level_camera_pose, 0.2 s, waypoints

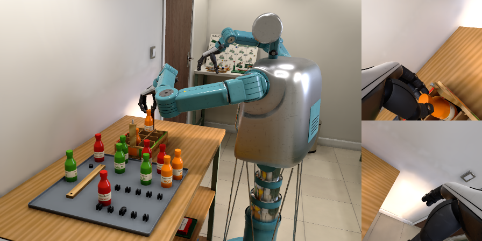R 166 341 1827, 0 100 0, -83 0 55, 96, tips 15 -12 123, 21 106 124, 4 106 125. L -134 491 1518, 1 100 -2, 92 -1 -38, 17, tips 15 -31 124, 21 -62 125, 4 -63 126. Base. Camera 664, 1 33 94, 100 -4 0
R542585707500600500417500555096t500500500i500500500m500500500 L466623629501600498592499462017t500500500i500500500m500500500 B500500500

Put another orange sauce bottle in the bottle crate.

L466630629500600498592499462002t501482495i499510497m501507497
